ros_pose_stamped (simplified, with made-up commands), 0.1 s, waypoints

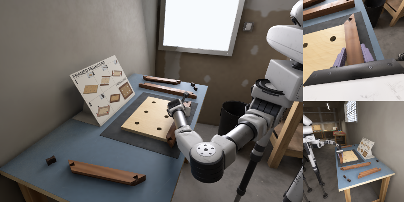R 532 -269 839, -21 -78 -59, -97 26 0, 44. Base. Camera 617 671 1407, 9 -88 -48, -99 -12 3
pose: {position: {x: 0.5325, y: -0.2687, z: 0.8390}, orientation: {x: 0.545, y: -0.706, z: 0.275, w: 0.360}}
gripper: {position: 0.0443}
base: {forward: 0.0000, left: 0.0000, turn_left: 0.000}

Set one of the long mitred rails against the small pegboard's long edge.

pose: {position: {x: 0.5326, y: -0.2687, z: 0.8390}, orientation: {x: 0.544, y: -0.705, z: 0.278, w: 0.360}}
gripper: {position: 0.0653}
base: {forward: -0.0001, left: -0.0004, turn_left: 0.000}
